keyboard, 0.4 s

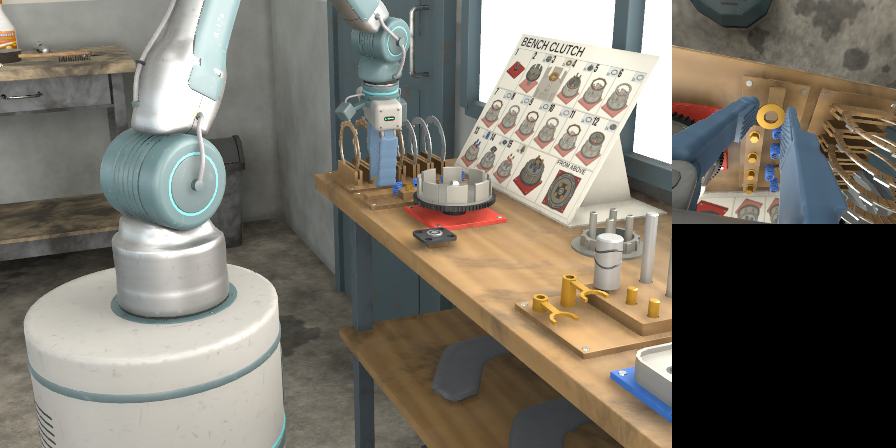R 67 396 1485, -2 99 14, -22 -14 97, 32. Base. Camera 437, -1 31 95, 100 3 0

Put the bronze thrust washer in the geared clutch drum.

> d59 r50 s51 q12 x32
